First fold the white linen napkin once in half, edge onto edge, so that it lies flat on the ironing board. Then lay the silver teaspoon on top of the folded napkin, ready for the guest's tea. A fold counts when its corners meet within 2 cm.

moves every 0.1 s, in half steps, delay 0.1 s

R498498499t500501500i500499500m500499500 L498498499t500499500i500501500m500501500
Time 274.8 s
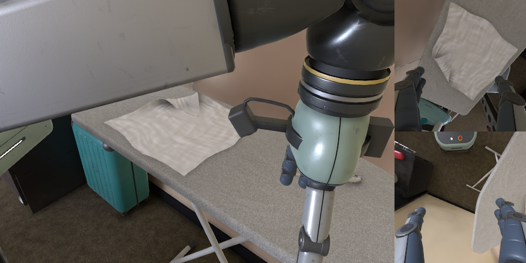C534 R527563303500600500523500597126t500425646i512574647m488574647e503508301 L494566439500600500477500403126t500575645i512426647m488426647e474512426

R497500505t500512500i500488500m500488500 L500500500500504500500t500488500i500512500m500512500
R492500516501496498500 L502502501502510501500i500512500m500512500
R484504530504492497500t500510499i500490499m500490499 L504506502504520502500t500490500i500511500m500511500
R477504544505490496500t500507499i500490499m500490499 L504508505505528503500t500497501i500501500m500501500
R472506553506488494500t500506500i500489500m500489500 L504510505508536502500t500491502i500507501m500507501
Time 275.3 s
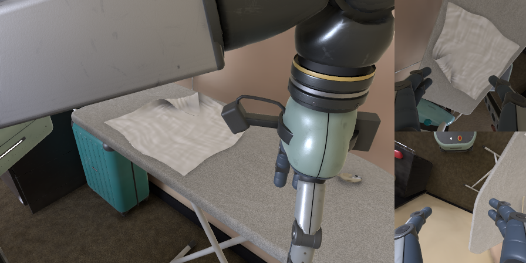C534 R525564306501600501520499598105t500438646i512560647m488560647e501508302 L495567439500600501470501405106t500563646i512439647m488439647e474513426

R470506557506486494500t500506500i500490500m500490500 L503512506507542504500t500500499i500503500m500503500
R470506557506484494500t500506500i500495500m500495500 L504512505507544504500t500500498
R471506555506484494500t500507500i500496500m500496500 L503512506507544504500t500502499
R473506556506484494500t500500501i500496500m500496500 L504510505507544504500t500488501i500509500m500509500
R472506553506486492500t500509501i500488500m500488500 L504510505508544506500t500499500i500500499m500500499
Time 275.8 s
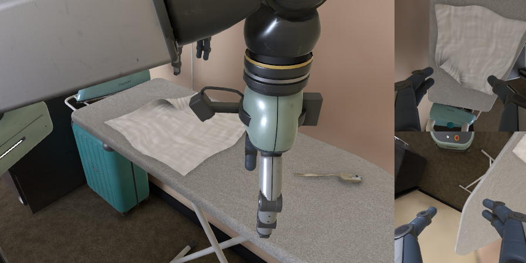C534 R519565318505600505510495599084t500448646i512549647m488549647e493510310 L496570441498600507442505419101t500560646i512443647m488443647e476515425

R473506551506484492500t500503500i500499500m500499500 L504510505508544506500t500501499
R474506549506484492500t500508499i500497500m500497500 L504512505507544508500
R475506548506484494500t500499499i500505500m500505500 L503512504507544508500
R475506548506486494500i500504500m500504500 L503510504507542508500i500499500m500499500
R476506546506486494500 L504510502505542507500
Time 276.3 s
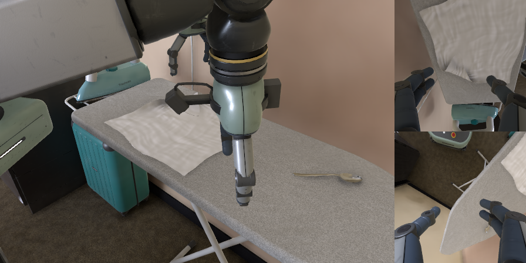C534 R514567330510599510498490599075t500453646i512545647m488545647e485512317 L497573442496599513418504443099t500559645i512443646m488443646e477518423

R476506546506486492500 L503508504505542507500
R476504546506484492500 L504510505506544510500
R476504546505484491500 L504510505506544510500
R476504546505484491500 L504510502505544512500
R478506545505486491500 L504510502505542512500
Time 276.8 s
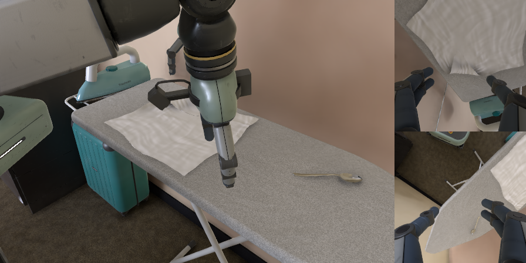C534 R508568340514598515486487598079t500451645i512547647m488547647e477514323 L497576443494598519404500472099t500559645i512442646m488442646e479520421

R477504544505486491500 L504510502505542512500
R478504542505486491500 L504510502505542512500
R477504544505484491500 L503510504505544512500
R477506544505484491500 L501510503505544512500
R477506544505484491500 L502510501504542514500
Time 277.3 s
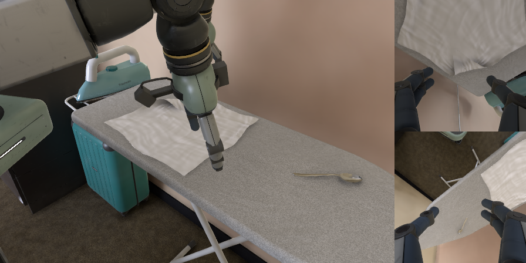C534 R503570351519596521473485595079t500451645i512547647m488547647e469517330 L498579444493597525401490507099t500559645i512442646m488442646e480524419

R477506544503486490500 L504510502506542514500
R477506544503486490500 L504510502506542514500
R476506546503486490500 L504510502506542514500
R476506546505486491500 L502510501503542515500
R476508546503486490500 L502510501503542515500
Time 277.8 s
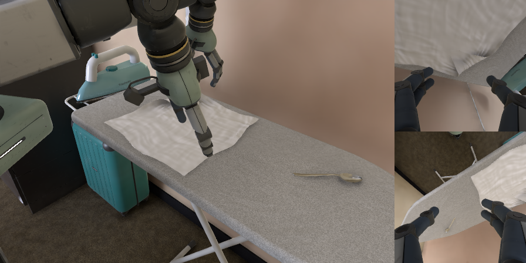C534 R499571361523594524463485592079t500451645i512547647m488547647e463519335 L499581445491595531408480535099t500559645i512442646m488442646e481526417

R476510546503486490500 L503512504502540517500
R476510546503486490500 L504512502504540518500
R475510548503486490500 L504512502504540518500
R475510548503486490500 L502512501504542518500
R474512549504486488500 L502512501504540518500
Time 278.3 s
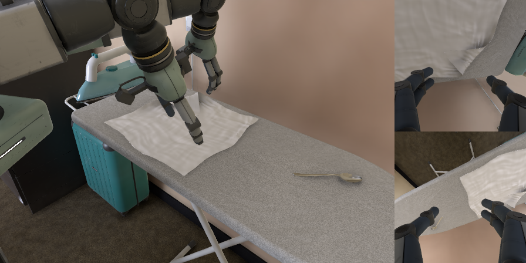C534 R494574371527592529452487587079t500451645i512547647m488547647e456522341 L499584446489593536426468560099t500559645i512442646m488442646e483530415

R474514549504486488500 L502512501504540518500
R473518551503486490500 L502514501503540520500
R474520554501486489500 L502514501503540520500
R474522554501486489500 L502516501503538520500
R472524553501486489500 L503514499501536519500
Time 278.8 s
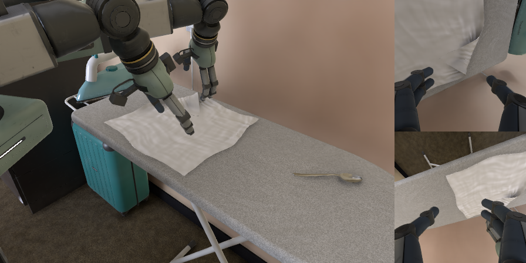C534 R487578384532589534441490580079t500451645i512547647m488547647e448528349 L500588447487590542456457579099t500559645i512442646m488442646e484534412

R476522546503488490500 L503512499502532517500
R480520537502492492500 L501510498501526514500
R487514525 L500506500500516509500
R492508511501498498500 L498502499500508504500
R498500504
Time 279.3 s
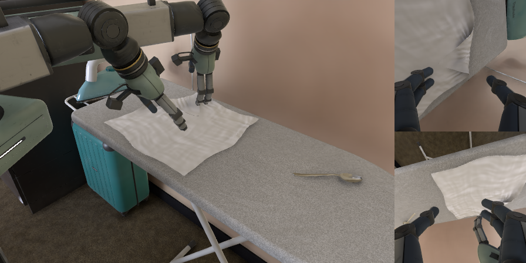C534 R484582392534587536436493577079t500451645i512547647m488547647e443532354 L500590447487588545475453585099t500559645i512442646m488442646e485537411

hold
L501498498
hold
hold
R499498497
R500496496 L499496497
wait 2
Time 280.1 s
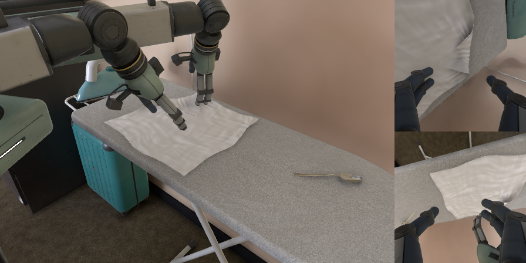C534 R484582392534587537436493577079t500451645i512547647m488547647e443532354 L500590447487588545475453585099t500559645i512442646m488442646e485537411

hold
L501510498
L502526496
L500546496
L501558494500502500500
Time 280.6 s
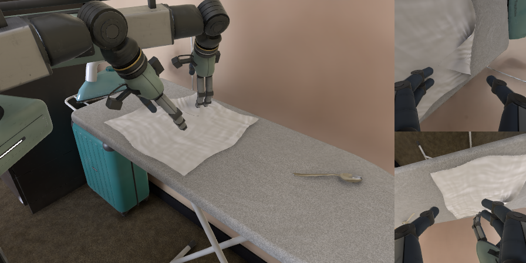C534 R484582392534587537436493577079t500451645i512547647m488547647e443532354 L500593447487588545475453585099t500559645i512442646m488442646e485538411

L500556496
L500546496
L501532498
L501524498
hold
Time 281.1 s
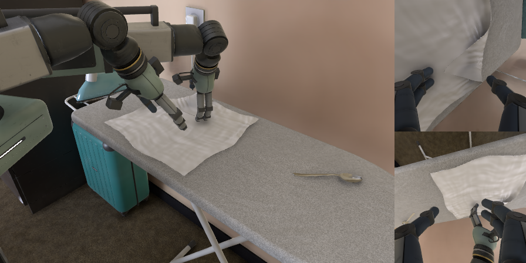C534 R484582392534587537436493577079t500451645i512547647m488547647e443532354 L500603446487588545476453585099t500559645i512443646m488443646e485548410

L500508500
Li500498500m500498500
hold
Li500497501m500497501
L499504502i500496501m500496501
L499500502
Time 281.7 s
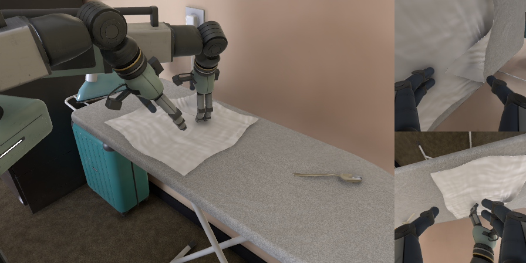C534 R483582392534587537436493577079t500451645i512547647m488547647e443532354 L500604446488589544476454586098t500559645i512444647m488444647e485548411

L498494504i500495500m500495500
L496494516
L491496529
L486498543
L484498551
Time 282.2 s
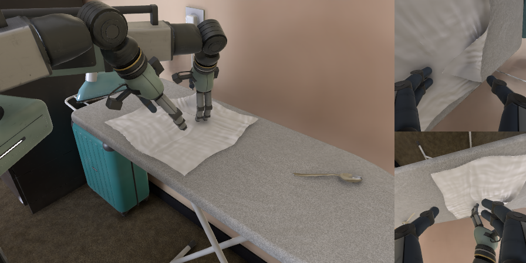C534 R484582392534587537436493577079t500451645i512547647m488547647e443532354 L499603449487589544476454585103t500559645i512439647m488439647e484547414

L484498555i500501500m500501500
L484498555i500503500m500502500
L484498555
L484498552i500503500m500502500
L484498552m500502500
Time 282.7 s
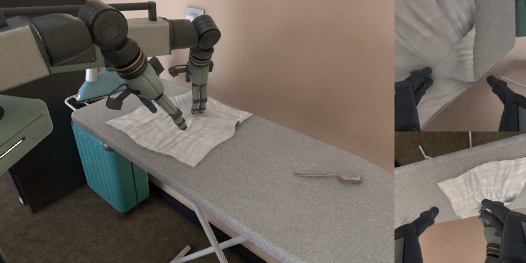C534 R484582392534587537436493577079t500451645i512547647m488547647e443532354 L496603460487589544476454585102t500559645i512440647m488440647e482547421

L484498551
L484498552
L484498552
L485498553
L486498552
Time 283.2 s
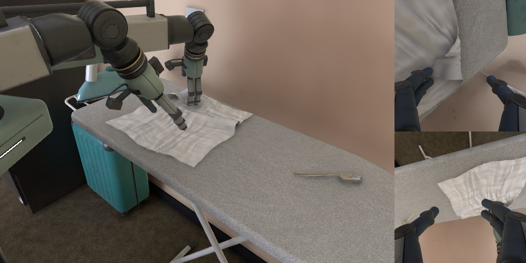C534 R484582392534587537436493577079t500451645i512547647m488547647e443532354 L493603472487589545476453585100t500559645i512442647m488442647e479548431

L485498549
L486496543
L491496529
hold
L499498502
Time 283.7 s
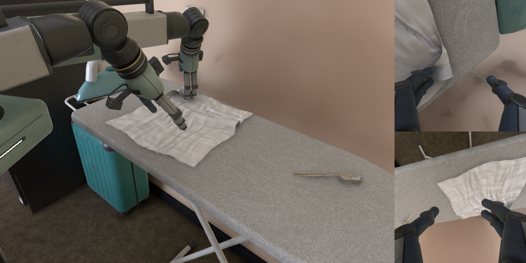C534 R484582392534587537436493577079t500451645i512547647m488547647e443532354 L490603482487589545476453585100t500559645i512442647m488442647e478548440

hold
hold
hold
L494498511
L490498524
L484496539
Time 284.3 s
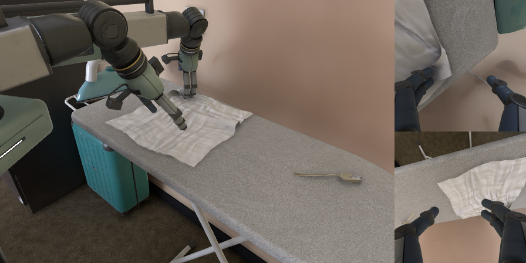C534 R484582392534587537436493577079t500451645i512547647m488547647e443532354 L489603483487588545476453585100t500559645i512442647m488442647e477548441

L481496544
L480494546
L480494546
L482492547
L482492547
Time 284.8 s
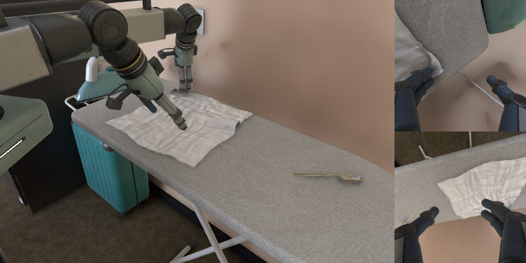C534 R484582392534587537436493577079t500451645i512547647m488547647e443532354 L485602494487589545476453585100t500559645i512442647m488442647e474547451

L482494547
L480496546
L480494546
L481490544
L485472537
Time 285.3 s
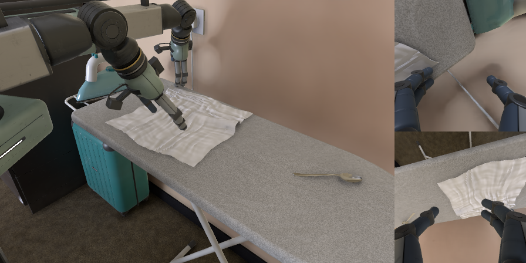C534 R484582392534587537436493577079t500451645i512547647m488547647e443532354 L481602504487588545476453585100t500559645i512442647m488442647e472547458

L489456526
L492446516
L495448509
L498464504
hold
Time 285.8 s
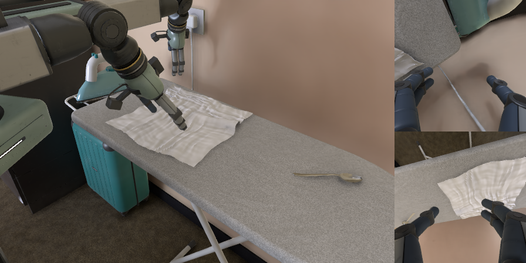C534 R484582392534587537436493577079t500451645i512547647m488547647e443532354 L479592509487588545476453585100t500559645i512442647m488442647e470539463

hold
hold
R494502506500498500500 L509498482496496498500t500495500i500506500m500506500
R488504514497498501500 L521498466494492494500t500498500i500502500m500502500
R481510526496496503500 L536500445487486491500t500489501i500509501m500509501
R478514533495494504500 L546500430482480486500t500497500i500505500m500505500
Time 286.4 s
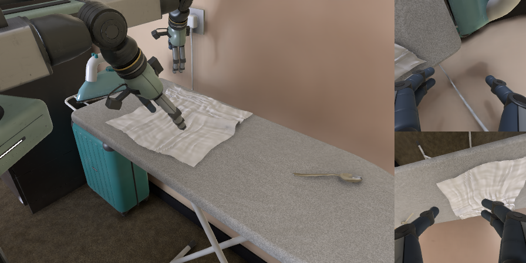C534 R483583393534587537436493576079t500451645i512547647m488547647e443532355 L480592507487589543474455585094t500556645i512445647m488445647e471538463

R472518540494492506500 L553502422476474485500
R471520541493492505500 L556502416473470483500t500501500i500503500m500503500
R472520540493492505500 L555504418470468484500t500499500i500502500m500502500
R472522540494492506500 L553504417469468486500t500497500
R473522538494492506500 L552506419470468489500t500493500i500506500m500505500
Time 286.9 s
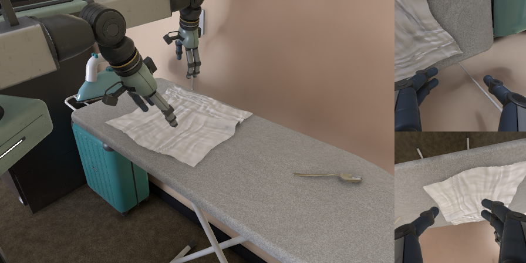C534 R477587402529590534432494573079t500451645i512547647m488547647e441534363 L491593491491596525453473584084t500552646i512451647m488451647e478536458

R473524538494492506500 L553506417470468489500t500484499i500513499m500513499
R474528536494492506500 L556508416472470489500t500497500i500502500m500502500
R475530534494492506500 L554510420472472492500t500504500i500495500m500496500
R481530526 L545508431478476495500t500508500m500493500
R488524518496496503500 L535506446484482496500
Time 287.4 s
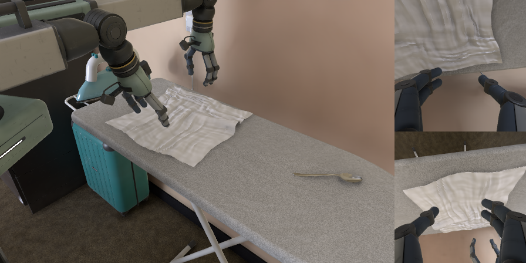C534 R471593411522592531428494569079t500451645i512547647m488547647e440538374 L504596471496600501432497573074t500546645i512455647m488455647e488536455

R494514508 L520502467490490497500
R496506503 L509500482
hold
hold
hold
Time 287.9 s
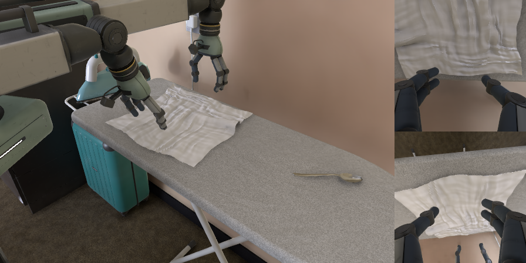C534 R470596413521593530427495568079t500451645i512547647m488547647e440540375 L508597466497600494427502569079t500549645i512452647m488452647e490536453

R497510494500498500500 L499510497500498500500
R492524489500496500500 L497526496500496500500
R489544483500494500500 L494546494500494500500
R487556482502492501500 L494558494500492500500
R488556484 L494556494
R492548489500496500500 L497548496
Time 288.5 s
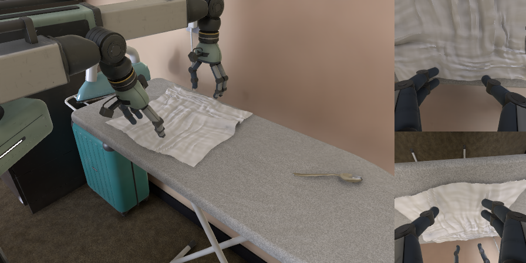C534 R468603411520593531425495566079t500451645i512547647m488547647e439545373 L507603465498600494425502567079t500549645i512452647m488452647e489542453

R497536494 L499534497
R497526496 L499524497
hold
R499514497
L501510498t500500501
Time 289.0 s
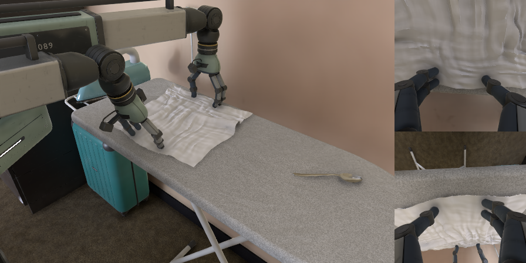C534 R467609410521593531424495565079t500451645i512547646m488547647e438551372 L507610465498600495424502565080t500549645i512452647m488452646e489548453

hold
Ri500501501
Rt500507501i500494501m500495500 Lt500494501i500505500m500506501
R499510497 Lt500495500
R498508499t500506500m500495500 L501508498i500505500
R498508499501500503500i500495500m500495500 Lt500495500i500505500
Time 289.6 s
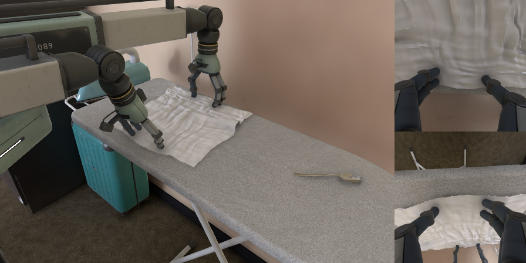C534 R467609410521593531424495565077t500452645i512548646m488544647e438551372 L507610465498600495424501565078t500549645i512456647m488452646e489548453

Ri500495500m500495500 Li500505500m500505500
Ri500495500m500495500 Lt500499500i500505500
R498508499501498503500t500500501i500499500m500495500 Li500505500m500501500
Rm500495500 Li500505500
Rm500495500 Li500505500
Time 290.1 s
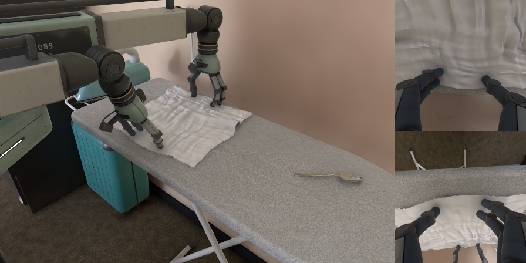C534 R467609410520593532423495564071t500453645i512546646m488537647e438551372 L507610465498600495424502565074t500549645i512463647m488453646e489548453

R501508498502500505500m500495500 L501506498i500505500
Rm500495500 Li500505500
Rm500495500 L501506498498500499500i500505500
R501508498m500495500 Li500505500
Rm500495500 Li500505500
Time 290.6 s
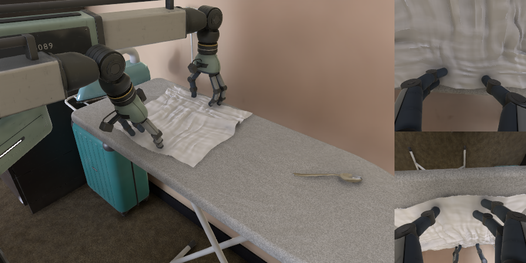C534 R467609410520593532423495564068t500453646i512546646m488530647e438551372 L507610465498600495424502565071t500549645i512470647m488453646e488548453

R501506498503500506500m500495500 L501504498i500505500
Rm500495500 Li500505500
Rm500495500 Li500505500
R500506500504500505500m500495500 Li500505500
Rm500495500 Li500506500
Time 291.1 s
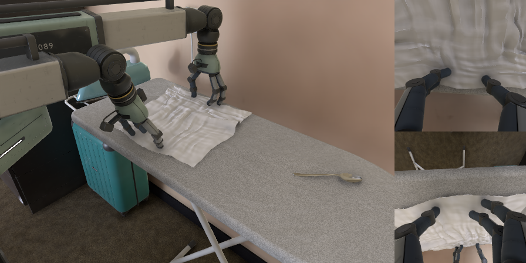C534 R467609409519593532423493564064t500453646i512546646m488523647e439551371 L507610465498600494424502565068t500549645i512476647m488453646e488548453

Rm500495500 L501504498498500499500
R500508500502500505500m500495500 Li500506499
Rm500495500 Li500506499m500499500
Rm500495500 Li500506499
Rm500495500 Li500505500
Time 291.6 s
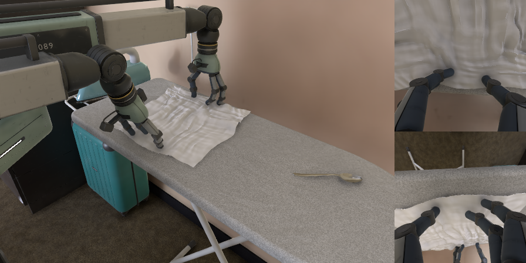C534 R467609409519593533423493564061t500453646i512546646m488516647e439551371 L507610465498600494424502565064t500549645i512482646m488454646e488548453

Rm500495500 Li500504500
Rm500494500 Li500504500
R500506500501500503500m500494500 L501502498i500505500
R500506500500500500500m500494500 L501502498500500500500
R500506500498500499500t500508500i500494500m500496498 Li500505500
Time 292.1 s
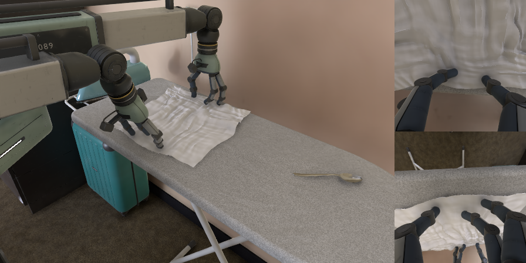C534 R467609409519593533423493564057t500453646i512546646m488508647e439551371 L507610465498600494424502565061t500549645i512488646m488453646e488548453

Rt500519498i500485499m500489494 Li500505500
R500504500501500503500t500530494i500477497m500484490 Li500505500
Rt500529493i500478496m500482491 Li500505500
Rt500522493i500479496m500485494 Li500505500
Rt500514496i500484497m500491498 Li500505500
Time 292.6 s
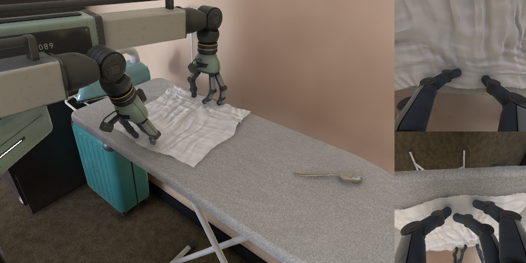C534 R467610410519593532423494564012t500480641i512526644m488491638e438551371 L507610465498600494424502565058t500549645i512495647m488453646e488548453

Rt500509498i500491499m500495499 Lt500486500i500507496m500509500
Ri500496500m500497499 Lt500475498i500514492m500518499
Rt500490505i500510505m500511506 Lt500468494i500517489m500524497
R501498498502500501500t500496504i500505505 L502502496t500472493i500516492m500522496
R502498496507498508500t500499503i500503504m500509505 Lt500480494i500509497m500519496
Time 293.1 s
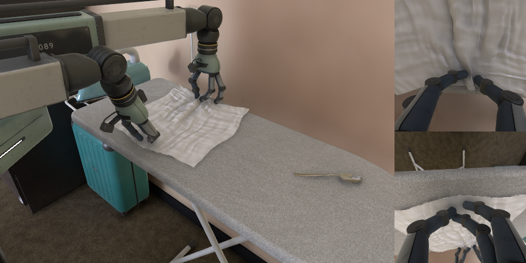C534 R467610410519593532423493564002t500483642i512513643m488491642e439551371 L507610465498600494424502565022t500528643i512509640m488468645e488548453

R502502496511498513500i500500502 Lt500484495m500514497
R501502498510498512500t500504501i500498502 L501496498t500483495i500507497
Rt500504500i500496500 L501498498t500483494i500508496m500506499
Rt500504500i500495500 Lt500482493m500505499
Rt500505500i500495500
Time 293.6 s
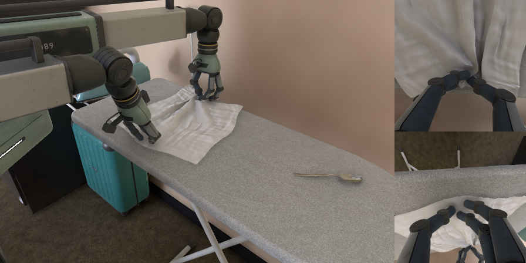C534 R467609409513592537423486563006t500484645i512513647m488500646e442551369 L507610465498600494424502565004t500520643i512510641m488488641e488548453

R500504500502500501500i500495500
R501504498t500504500 Lm500503500
Rt500505500i500495500 Lt500482492
Rt500505500
Rt500505500i500495500 Lm500503499
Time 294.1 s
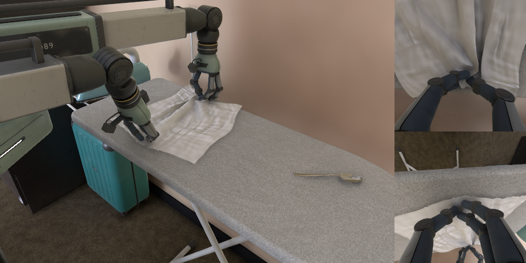C534 R467609410512592538423485562000t500490646i512509647m488501647e442551369 L507610465498600494424502565002t500519643i512509641m488490642e488548453

Rt500505500i500494500
Rt500506500
Rt500506499i500493499
Ri500492499
Rt500509495i500491496m500492496
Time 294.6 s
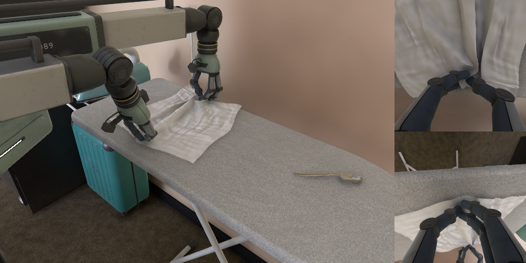C534 R466609410512592538423484562000t500495647i512508648m488503648e442551369 L507610465498600494424502565001t500519643i512509641m488491642e488548453

Rt500518490i500484492m500484492
Rt500526483i500478488m500478487
Rm500477487
Rm500479488
Rt500521486
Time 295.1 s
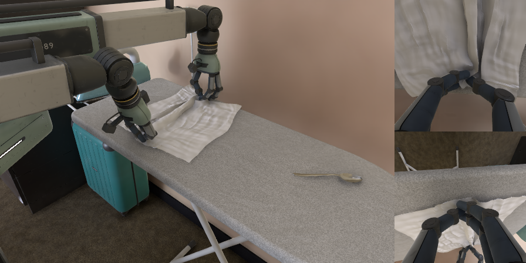C534 R467609410512592538423485562000t500501643i512501644m488500646e442551369 L507610465498600494424502565001t500518643i512509641m488491641e488548453

hold
R502500496t500515490i500489494m500486492
R502494496t500490500i500512501m500510500
R502490496t500464504i500533504m500537502
R501488498t500452502i500540503m500542501
R501490498t500461501
R500490500i500522498m500520498
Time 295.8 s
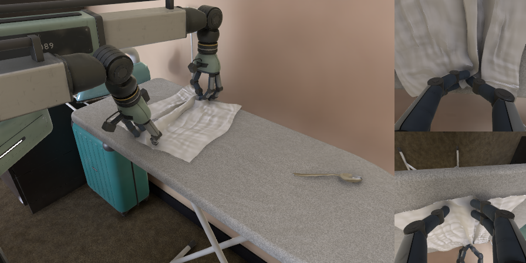C534 R467608409513592538423485562052t500463647i512532648m488534648e442550368 L507610465498600494424502565001t500518643i512509641m488491641e488548453

R501488498i500512499
R499484497
R499480497
R499474497
R500470500
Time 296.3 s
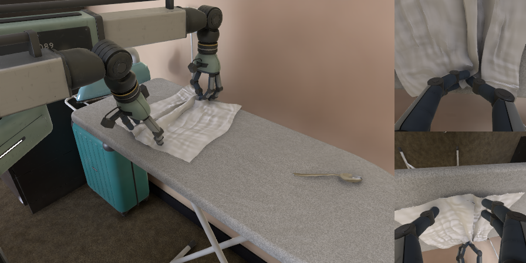C534 R467604409513592538423485562079t500451646i512548647m488548647e442547368 L507610465498600494424502565001t500518643i512509641m488491641e488548453

R501470498
R501470498
R501472498
R501478498
R501486498
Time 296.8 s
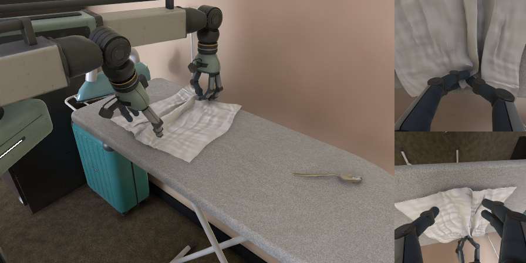C534 R467599410513592538423485562079t500451646i512548647m488548647e442543368 L507610465498600494424502565001t500518643i512509641m488491641e488548453

R501490498
hold
hold
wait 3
R501508507493502501500
R502520517486506501500
